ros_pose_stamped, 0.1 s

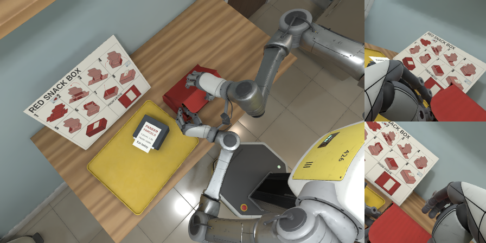R 557 76 186, 27 3 -96, 95 15 27, 69, tips 12 8 134, 25 94 135, 6 94 135, -11 94 131. L 559 158 114, 89 -32 -33, -38 -92 -13, 0, tips 17 -41 134, 27 -59 135, 5 -55 134, -11 -47 60. Base. Camera 375 346 939, 18 -18 -97, -71 -71 0
right_pose: {position: {x: 0.5571, y: 0.0760, z: 0.1859}, orientation: {x: 0.643, y: 0.754, z: 0.102, w: 0.094}}
right_gripper: {position: 0.0693}
right_thumb: {thumb_x: 0.0116, thumb_y: 0.0080, thumb_z: 0.1344}
right_index: {index_x: 0.0247, index_y: 0.0935, index_z: 0.1354}
right_middle: {middle_x: 0.0064, middle_y: 0.0935, middle_z: 0.1355}
right_ring: {ring_x: -0.0111, ring_y: 0.0939, ring_z: 0.1314}
left_pose: {position: {x: 0.5586, y: 0.1576, z: 0.1140}, orientation: {x: 0.793, y: -0.195, z: 0.573, w: 0.062}}
left_gripper: {position: 0.0000}
left_thumb: {thumb_x: 0.0170, thumb_y: -0.0411, thumb_z: 0.1339}
left_index: {index_x: 0.0267, index_y: -0.0588, index_z: 0.1352}
left_middle: {middle_x: 0.0054, middle_y: -0.0546, middle_z: 0.1342}
left_ring: {ring_x: -0.0108, ring_y: -0.0471, ring_z: 0.0602}
base: {forward: 0.0000, left: 0.0000, turn_left: 0.000}

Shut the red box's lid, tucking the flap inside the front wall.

right_pose: {position: {x: 0.5583, y: 0.0749, z: 0.1837}, orientation: {x: 0.643, y: 0.753, z: 0.105, w: 0.092}}
right_thumb: {thumb_x: 0.0120, thumb_y: 0.0078, thumb_z: 0.1344}
right_index: {index_x: 0.0247, index_y: 0.0936, index_z: 0.1354}
right_middle: {middle_x: 0.0064, middle_y: 0.0936, middle_z: 0.1355}
right_ring: {ring_x: -0.0111, ring_y: 0.0940, ring_z: 0.1314}
left_pose: {position: {x: 0.5586, y: 0.1573, z: 0.1134}, orientation: {x: 0.794, y: -0.197, z: 0.572, w: 0.062}}
left_thumb: {thumb_x: 0.0120, thumb_y: -0.0599, thumb_z: 0.1260}
left_index: {index_x: 0.0246, index_y: -0.0506, index_z: 0.1321}
left_middle: {middle_x: 0.0054, middle_y: -0.0474, middle_z: 0.1305}
